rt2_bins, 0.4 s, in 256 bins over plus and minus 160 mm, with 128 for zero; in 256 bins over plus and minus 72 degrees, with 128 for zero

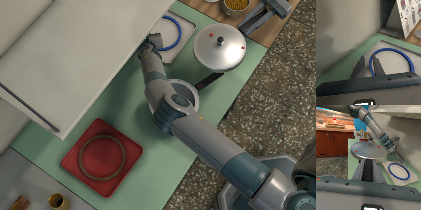R 529 -268 1031, 25 89 -37, 96 -27 0, 28. L 902 -114 882, 64 -54 -55, -65 -76 0, 28. Base. Camera 263 538 2251, 25 -29 -92, -79 -61 -3

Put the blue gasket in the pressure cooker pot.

0 128 128 128 128 128 128 253 127 128 124 128 128 128 199 128 128 128
